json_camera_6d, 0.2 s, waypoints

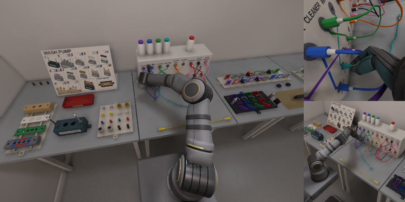R 5 -134 882, -29 -21 93, 87 35 35, 0, tips 9 34 103, 13 49 107, 6 37 54. Base. Head -10 51. Camera 675, 0 -63 -77
{"arm": {"position": [0.005, -0.134, 0.882], "rotation": [0.396, -0.915, -0.083, 0.872, 0.346, 0.345], "gripper": 0.000, "thumb": [0.009, 0.034, 0.103], "index": [0.013, 0.049, 0.107], "middle": [0.006, 0.037, 0.054]}, "base": [0.000, 0.000, 0.000], "head": [-0.174, 0.889]}

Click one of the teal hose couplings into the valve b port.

{"arm": {"position": [0.003, -0.138, 0.886], "rotation": [0.394, -0.915, -0.089, 0.871, 0.341, 0.354], "gripper": 0.000, "thumb": [0.014, 0.039, 0.102], "index": [0.015, 0.037, 0.103], "middle": [0.006, 0.037, 0.054]}, "base": [0.000, 0.000, 0.000], "head": [-0.175, 0.889]}
